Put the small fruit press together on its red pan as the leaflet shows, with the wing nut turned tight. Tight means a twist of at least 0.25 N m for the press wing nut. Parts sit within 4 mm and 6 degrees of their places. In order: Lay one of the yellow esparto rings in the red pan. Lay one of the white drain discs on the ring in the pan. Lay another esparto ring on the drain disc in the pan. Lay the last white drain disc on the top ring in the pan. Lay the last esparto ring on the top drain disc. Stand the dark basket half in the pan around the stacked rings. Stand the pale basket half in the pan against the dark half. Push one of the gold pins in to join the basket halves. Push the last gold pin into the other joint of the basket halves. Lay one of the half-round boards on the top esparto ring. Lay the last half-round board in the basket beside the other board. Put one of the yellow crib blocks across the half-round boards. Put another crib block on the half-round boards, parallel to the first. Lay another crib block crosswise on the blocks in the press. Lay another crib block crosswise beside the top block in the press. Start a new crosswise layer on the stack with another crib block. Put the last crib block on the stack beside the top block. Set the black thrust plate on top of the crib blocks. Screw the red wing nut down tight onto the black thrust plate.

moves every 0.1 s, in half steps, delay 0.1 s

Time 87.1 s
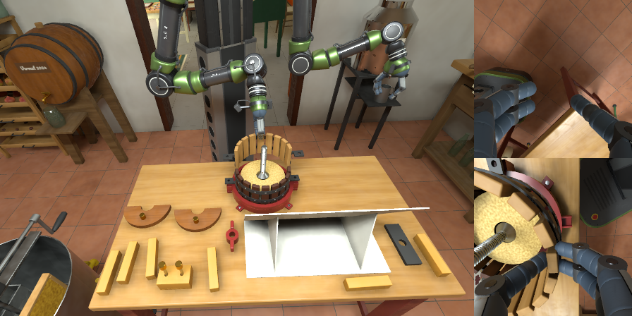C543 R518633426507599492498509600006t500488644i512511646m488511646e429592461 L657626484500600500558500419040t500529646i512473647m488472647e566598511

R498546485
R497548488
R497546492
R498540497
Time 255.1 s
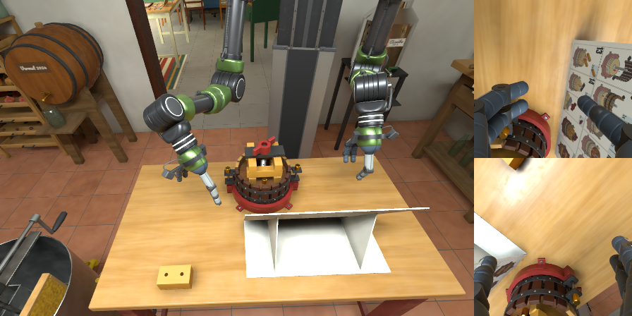C543 R468629360500600500423500564126t500425645i512574646m488574647e490593447 L587628377500600500504500400056t500537645i512464646m488464646e620595471

hold
hold
hold
hold
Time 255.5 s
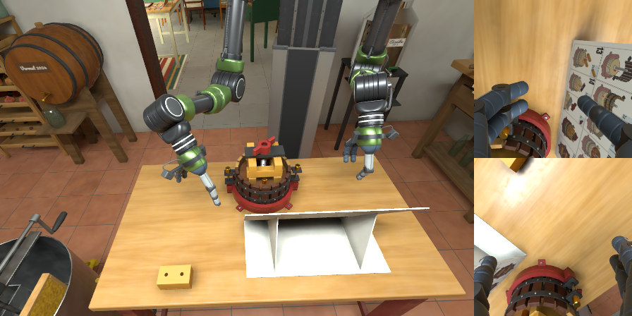C543 R468628360500600500423500564126t500425645i512574646m488574647e490593447 L587628377500600500504500400056t500537645i512464646m488464646e620595471

hold
R502498500
hold
hold
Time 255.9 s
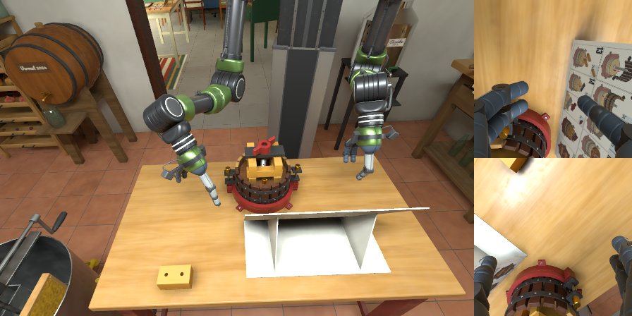C543 R468628360500600500423500564126t500425645i512574646m488574647e490593447 L587628377500600500504500400056t500537645i512464646m488464646e620595471

R501498502
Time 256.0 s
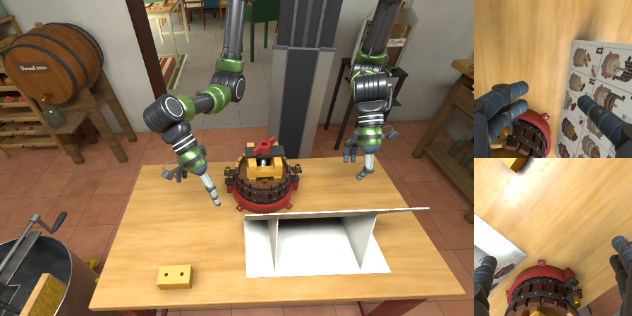C543 R468628360500600500423500564126t500425645i512574646m488574647e490593447 L587628377500600500504500400056t500537645i512464646m488464646e620595471

hold
hold
hold
hold
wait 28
done
